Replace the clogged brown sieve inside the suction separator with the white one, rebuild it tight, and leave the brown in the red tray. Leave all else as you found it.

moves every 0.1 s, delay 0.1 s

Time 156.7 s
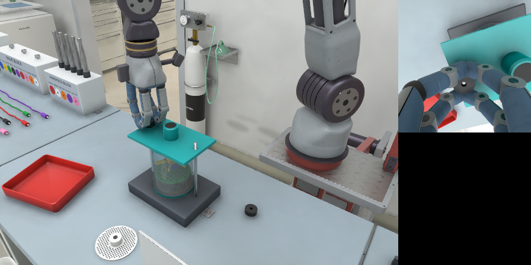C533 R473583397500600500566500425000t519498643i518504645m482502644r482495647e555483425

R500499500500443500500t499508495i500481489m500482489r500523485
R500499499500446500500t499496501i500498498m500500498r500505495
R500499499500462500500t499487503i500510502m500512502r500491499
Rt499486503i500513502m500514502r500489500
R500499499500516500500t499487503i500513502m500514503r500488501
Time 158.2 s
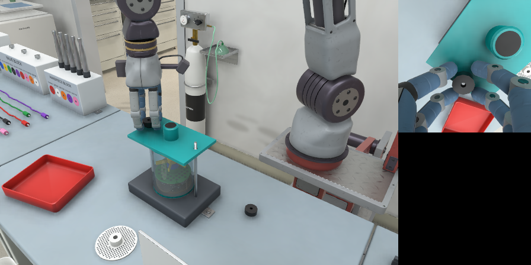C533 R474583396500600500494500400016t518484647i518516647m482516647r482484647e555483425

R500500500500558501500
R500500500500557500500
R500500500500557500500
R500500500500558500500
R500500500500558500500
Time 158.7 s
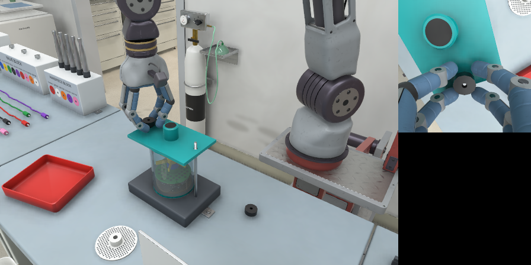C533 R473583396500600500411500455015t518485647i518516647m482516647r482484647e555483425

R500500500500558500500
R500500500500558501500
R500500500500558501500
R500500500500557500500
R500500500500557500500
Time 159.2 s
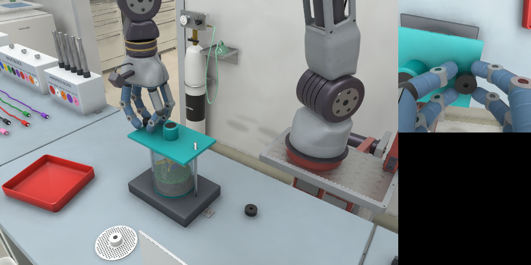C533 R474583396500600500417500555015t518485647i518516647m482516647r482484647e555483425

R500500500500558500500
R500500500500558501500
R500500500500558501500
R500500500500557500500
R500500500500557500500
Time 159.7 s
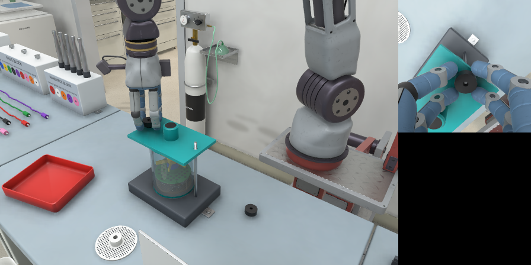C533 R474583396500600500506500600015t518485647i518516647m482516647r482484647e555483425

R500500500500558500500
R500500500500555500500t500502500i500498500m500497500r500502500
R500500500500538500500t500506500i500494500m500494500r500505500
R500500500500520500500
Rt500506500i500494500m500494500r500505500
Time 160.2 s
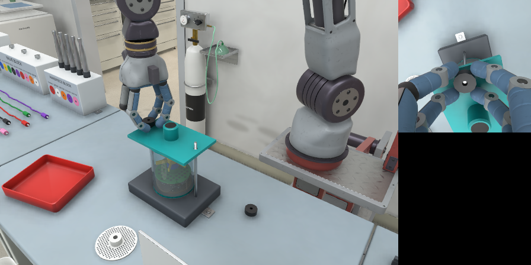C533 R473583397500600500584500555011t518487647i518514647m482514647r482486647e555483425

Rt500501500i500499500m500494500r500505500
Rt500500499m500494499r500505500
Rr500505500
R500500500500496500500t500508497i500490496m500492496r500507497
R500500500500477500500t500515494i500480491m500483491r500516491
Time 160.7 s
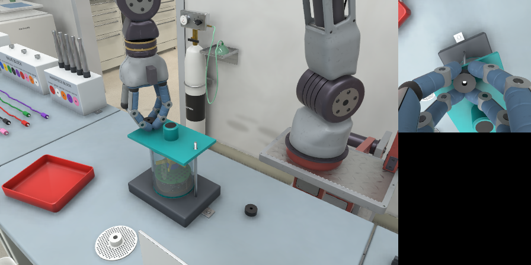C533 R473583397500600500587500549007t518489647i518512647m482507647r482492647e555483425

R500500500500456500500t500518492i500475487m500477487r500521487
R500499500500445500500t500516491i500477487m500476486r500521487
R501499499500442500500t500515492i500477487m500474485r500524486
R500498499500442500500t499516491i500475485m500474483r500524485
R500498499500442500500t499516491i500474484m500472482r500525484
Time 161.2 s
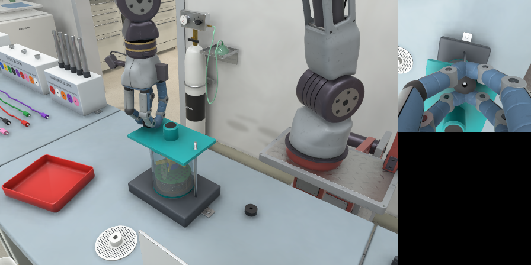C533 R473583397500600500532500595000t520498644i518504644m482503645r482497644e555483425

R500499499500442500500i500473483r500526484
R500499499500442500500
R500499499500442499500
R500499499500443499500m500471481
R500499499500443500500
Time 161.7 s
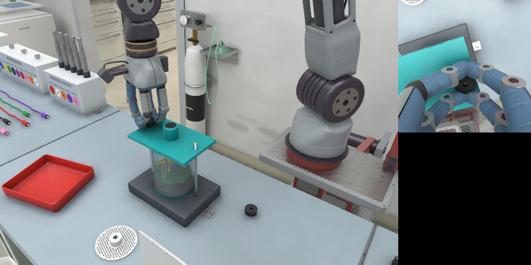C533 R473583397500600500434500575000t520499644i518505645m482503646r482497644e555483424

R500499499500442500500
R500499499500442499500i500472482
R500499499500442499500
R500499499500442500500
R501499499500442500500r500526483
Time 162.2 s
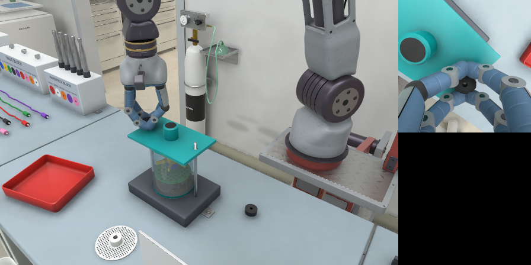C533 R473583397500600500402500481000t520499644i518505645m482502645r482497644e555483425

R501499499500442499500
R501499499500442499500
R501499499500442499500
R501499499500442500500
R501499499500442500500
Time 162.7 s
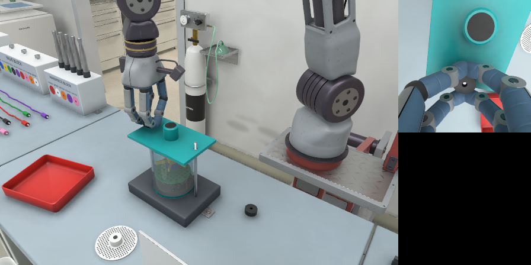C533 R473583397500600500468500405000t520499644i518505645m482502645r482497645e555483425

R501499499500442499500t499516490r500527483
R501499499500442499500
R501499499500443500500
R501499500500443500500
R501499500500442500500m500473482
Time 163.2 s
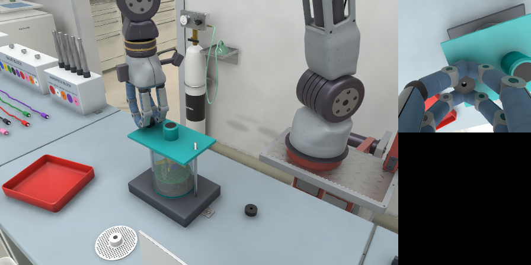C533 R473583397500600500566500425000t520499644i518505645m482502645r482496645e555483425

R501499499500442500500t499510494i500481488m500482488r500519488
R501499499500445500500t499496500i500497497m500499497r500503497
R500499499500462500500t499487502i500510501m500512501r500491501
R500499499500484500500t499485503i500513503m500515503r500489502
R500499500500515500500t498487503i500513503m500516503r500488503
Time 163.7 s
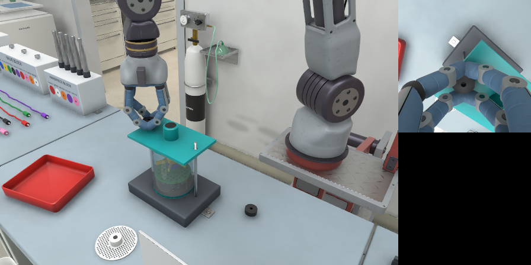C533 R474583397500600500600500508000t520494644i518506644m482503644r482494644e555483425

R500500500500540500500t499494501m500508501r500493501
R500500500500553500500t499500500i500502500m500502500r500498500
R500500500500556500500t500502500i500499500m500499500
R500500500500556500500r500501500
R500500500500556500500
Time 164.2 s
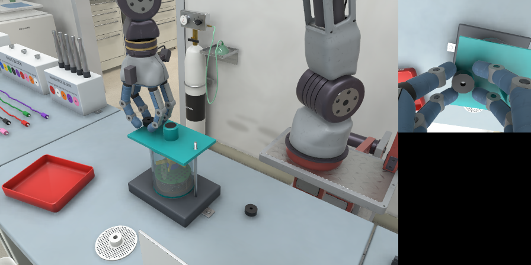C533 R474582396500600500585500447018t518484647i518517647m482517647r482484647e555483425

R500500500500555500500i500499500
R500500500500555500500
R500500500500556500500
R500500500500556500500
R500500500500555500500
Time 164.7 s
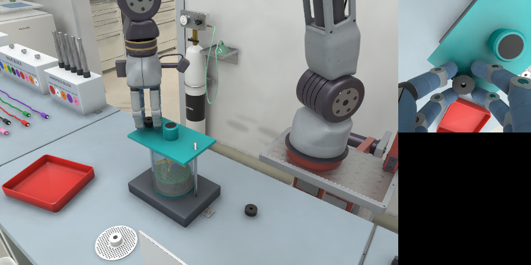C533 R474582397500600500500500400015t518484647i518516647m482516647r482484647e555483425

R500500500500555500500
R500500500500556501500
R500500500501556501500
R500500500500556500500
R499500500500555500500
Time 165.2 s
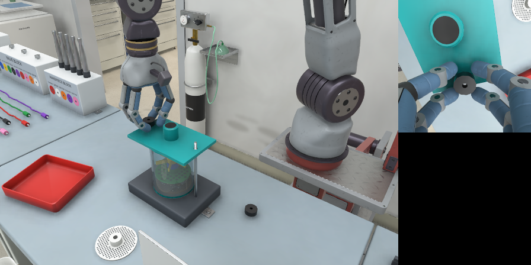C533 R474582397500600500415500447015t518484647i518516647m482516647r482484647e555483425

R500500500500555500500
R500500500500556501500
R500500500500556501500
R500500500500555500500
R500500500500555500500
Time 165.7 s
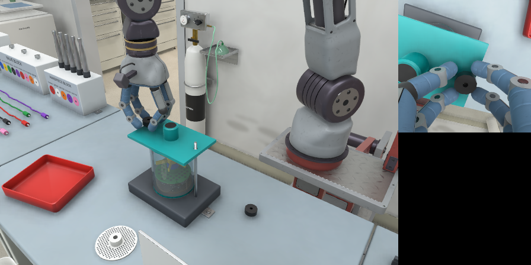C533 R473582397500600500410500543015t518484647i518516647m482516647r482484647e555483425

R500500500500556501500
R500500500500556501500
R500500500500556500500
R500500500500555500500
R500500500500552501500t500502500i500498500m500498500r500502500
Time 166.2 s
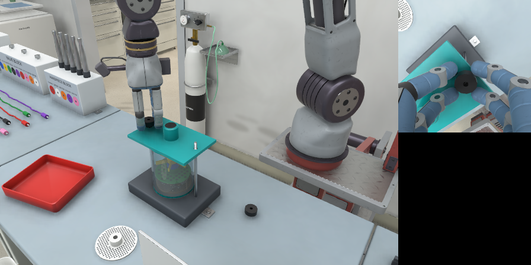C533 R473582397500600500488500599015t518484647i518516647m482516647r482484647e555483425

R500500500500533501500t500506500i500494500m500495500r500505500
R500500500500513500500m500495500r500505500
R500500500t500506500i500494500m500495500r500505500
Rt500506500i500499500m500495500r500505500
Rt500501499m500495500r500505500
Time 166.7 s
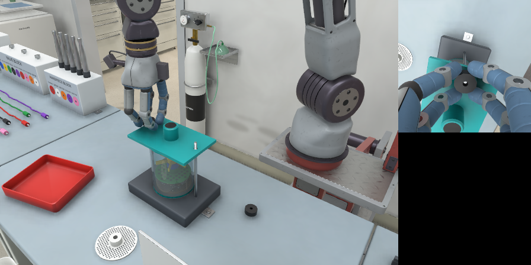C533 R473582397500600500537500593006t518490647i518511647m482511647r482489647e555483425

Rt500500499m500494500r500505500
R500500500500496500500t500508497i500490496m500493497r500507497
R500500500500477500500t500515494i500481491m500486492r500514492
R500500500500457500500t500516493i500478490m500483490r500517490
R500500500500446500500
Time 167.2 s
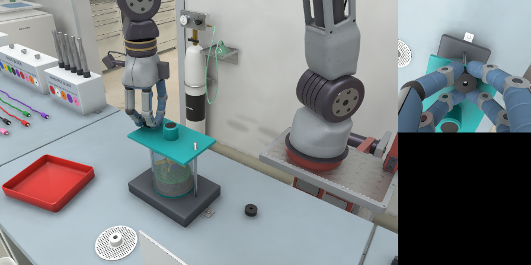C533 R473582397500600500524500597000t519494647i518509647m482507646r482495646e555483425

R500499500500444499500t500513493i500481490m500482490r500517490
R500499500500443499500t499514493i500480490m500481490r500519490
R500499500500443500500i500479489m500480489
R500499500500444500500
R500499500500444500500
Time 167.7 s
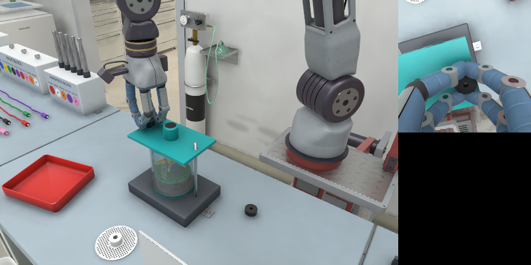C533 R474583397500600500432500573000t519498645i518504645m482506646r482495645e555483425

R500499500500443499500t499510495i500485493m500483492r500516492
R500499500500443499500t499508496i500487494m500486493r500514493
R500499499500444500500t499510495i500485493m500484492r500516492
R500499499500444500500t499511494i500483491m500481490r500518491
R500499499500443499500t499512493i500482490r500519490
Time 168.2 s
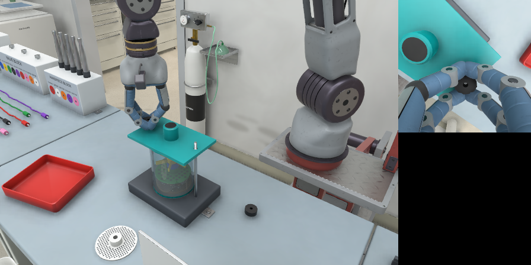C533 R474583397500600500402500480000t519498645i518504645m482506646r482495645e555483425

R500499499500443499500
R500499499500443500500
R500499499500444500500
R500499499500444499500
R500499499500443499500t499512494i500483491
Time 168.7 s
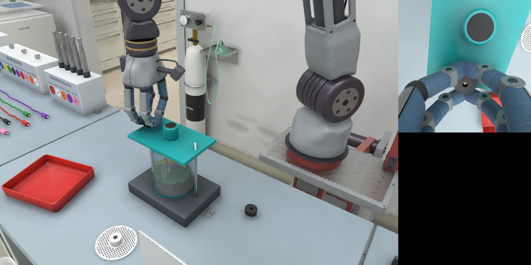C533 R473582397500600500466500406000t519497645i518504645m482505646r482495645e555483425

R501499499500443499500t499504497i500492495m500490494r500510494
R501499498500447500500t499489500i500509500m500507499r500493499
R501500499500466500500t499479501i500521502m500519501r500481501
Rt500477502i500524503m500522502r500480502
Rt500483501i500518502r500483502
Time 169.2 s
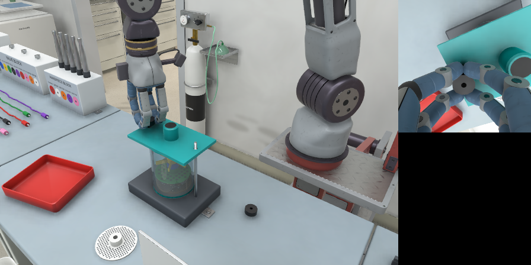C533 R474582396500600500553500415007t518487646i518510645m482511645r482488645e556483425

Rt500495500i500507500m500507500r500493500
Ri500504500r500498500
R499501499t500502500i500504500
R497500498i500505501
R495500496
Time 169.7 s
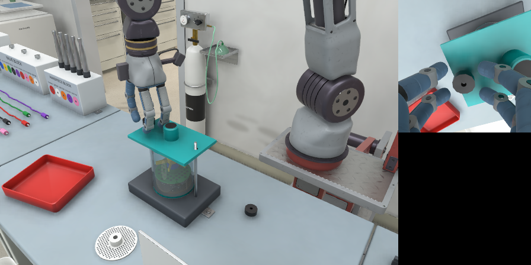C533 R473582397500600500554500416035t518473647i518524646m482526646r482473646e555483425

R494500495500500500500
R493501495t500502500i500501500m500499500r500502500
R494500496t500505500i500495500m500495500r500505500
R495500497t500505500i500490500m500492500r500508500
Rt500505500i500495500m500494500r500505500
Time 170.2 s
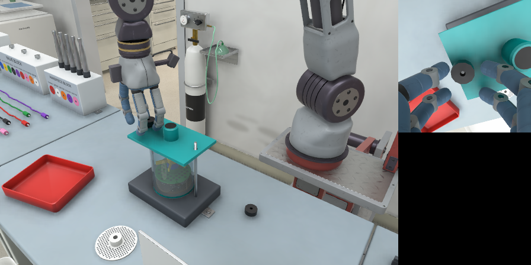C533 R470582394500600500554500416034t518476647i518526647m482525646r482475647e552484423

Rt500505500i500495500m500496500r500505500
Rt500501500i500499500r500501500
Rt500505498i500491497m500493498r500507498
Rt500510496i500484494m500487495r500513495
Rt500514495i500480492m500483493r500517493
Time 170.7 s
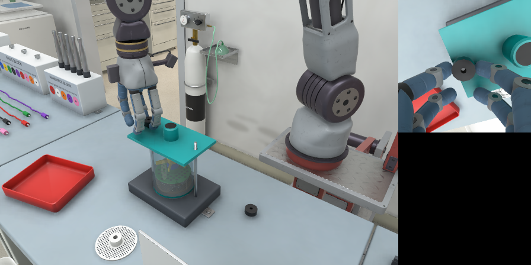C533 R470582394500600500554500416024t518479647i518519647m482518646r482482646e552484423

R500499500t500511496i500485494m500491496r500509496
R500493500t500506498i500492498m500503502r500497502
R500486500i500492497r500496502
R497478501500499500500
R494476504500498500500
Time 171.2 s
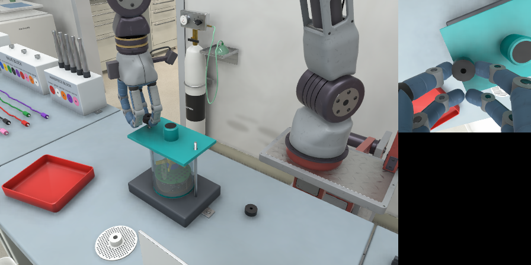C533 R470579394500600500554500416022t518480646i518518646m482509643r482491643e553484423

R488486508500498500500
R481502511500498499500
R474521515500497499500
R471533517500496500500
R472541517500496500500
